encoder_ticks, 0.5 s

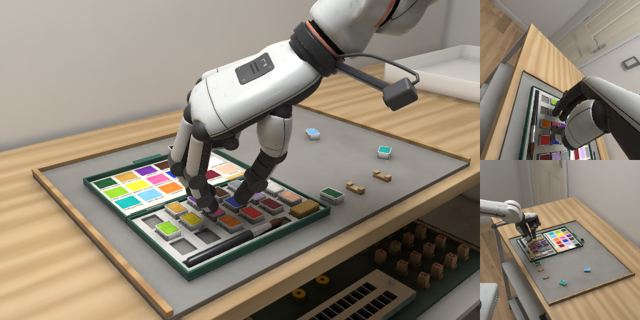R joints -44 -16 134 36 33 -96, 340 380 62, 29 9 -95, -4 100 8, 20, tips 22 46 176, 34 88 178, 9 87 178, -14 58 89, -31 57 80. Torso joints 324. Base. Camera -175 458 339, 90 -17 -41, -19 -98 -1
1547,1868,3569,2459,2429,960,20,22,46,176,34,88,178,9,87,178,-14,58,89,-31,57,80,324,0,0,2048

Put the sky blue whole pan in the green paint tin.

1647,1893,3517,2425,2520,930,30,22,41,176,34,93,178,9,92,178,-14,57,94,-30,57,83,324,0,0,2048
